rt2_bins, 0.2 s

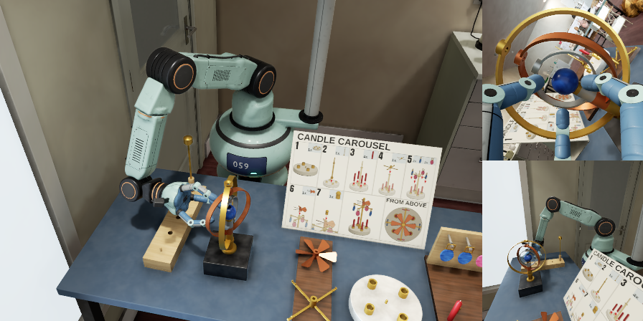R 485 -26 1019, 25 96 8, 1 8 -100, 49, tips 0 -33 147, 28 17 146, -28 16 146. Base. Camera 1247 172 1769, -79 -13 -60, -17 98 1

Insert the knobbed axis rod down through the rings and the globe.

0 120 113 133 117 129 129 167 128 128 128 128 128 128 128 128 128 128 128 128
